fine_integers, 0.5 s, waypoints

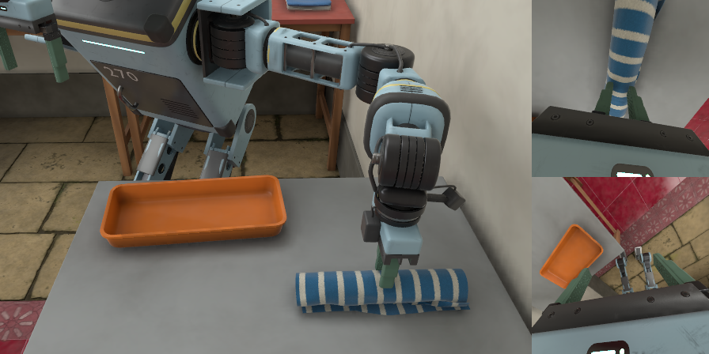R 429 52 290, 0 0 -100, 0 -100 0, 110. L 408 686 60, 0 0 -100, 91 42 0, 26. Base. Camera 952 737 616, -73 -35 -59, -43 90 0
42854,5178,29040,-31413,3,-14,11000,40838,68560,6000,-16952,-26416,31,2569,0,0,0

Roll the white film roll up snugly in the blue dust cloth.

42873,5203,29043,-31418,7,2,11000,45397,70678,6039,-17006,-26339,22,2518,-1,-5,1
